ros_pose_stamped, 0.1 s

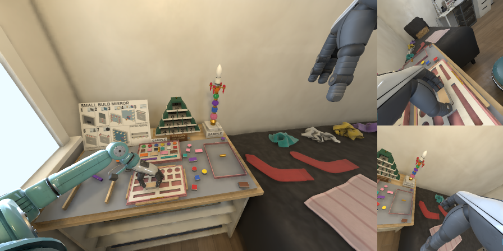R 470 -46 1298, 0 0 -100, 100 0 0, 96, tips 15 -12 123, 21 106 124, 4 106 125. L 385 369 809, -8 -3 -100, -63 77 3, 41, tips 15 -18 125, 21 -73 125, 4 -74 126. Base. Head 29 33. Camera 154 44 1361, 73 41 -54, 49 -87 0
right_pose: {position: {x: 0.4703, y: -0.0462, z: 1.2984}, orientation: {x: -0.707, y: -0.707, z: 0.002, w: 0.000}}
right_gripper: {position: 0.0960}
right_thumb: {thumb_x: 0.0150, thumb_y: -0.0120, thumb_z: 0.1231}
right_index: {index_x: 0.0212, index_y: 0.1056, index_z: 0.1243}
right_middle: {middle_x: 0.0040, middle_y: 0.1063, middle_z: 0.1253}
left_pose: {position: {x: 0.3847, y: 0.3695, z: 0.8092}, orientation: {x: 0.337, y: -0.940, z: 0.000, w: 0.044}}
left_gripper: {position: 0.0411}
left_thumb: {thumb_x: 0.0150, thumb_y: -0.0178, thumb_z: 0.1246}
left_index: {index_x: 0.0212, index_y: -0.0735, index_z: 0.1253}
left_middle: {middle_x: 0.0037, middle_y: -0.0743, middle_z: 0.1256}
base: {forward: 0.0000, left: 0.0000, turn_left: 0.000}
head: {pan: 0.514, tilt: 0.574}

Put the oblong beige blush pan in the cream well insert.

left_pose: {position: {x: 0.3853, y: 0.3693, z: 0.8071}, orientation: {x: 0.337, y: -0.941, z: 0.006, w: 0.012}}
left_gripper: {position: 0.0262}
left_thumb: {thumb_x: 0.0162, thumb_y: -0.0313, thumb_z: 0.1227}
left_index: {index_x: 0.0209, index_y: -0.0643, index_z: 0.1243}
left_middle: {middle_x: 0.0038, middle_y: -0.0690, middle_z: 0.1244}
base: {forward: 0.0000, left: -0.0002, turn_left: 0.000}
